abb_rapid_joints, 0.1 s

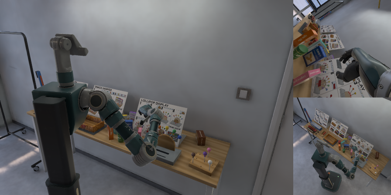R joints -20 42 26 114 96 -47 -72, 469 -313 240, 62 15 -77, 49 69 53, 37, tips 15 21 124, 24 72 125, 6 73 125, -10 40 66, -21 39 60. Torso joints 793. Base. Camera -792 -550 884, 92 16 -36, 17 -98 1
MoveAbsJ [-20.4,42.4,25.5,114.2,96.4,-46.5,-71.6], vmax, fine, tool0;
g_MoveTo 36.5;
Set_thumb [15.3,20.9,124.0];
Set_index [23.6,72.1,125.3];
Set_middle [5.8,72.7,124.7];
Set_ring [-9.9,40.4,66.1];
Set_little [-21.5,39.1,59.7];
Set_torso [793.0];
Set_base [0.0,0.0,0.0];

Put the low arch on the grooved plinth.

MoveAbsJ [-18.2,42.5,20.7,116.3,91.3,-43.3,-67.0], vmax, fine, tool0;
Set_thumb [14.6,20.8,124.0];
Set_index [23.4,72.7,125.3];
Set_middle [5.8,72.8,124.7];
Set_little [-21.3,39.1,59.1];
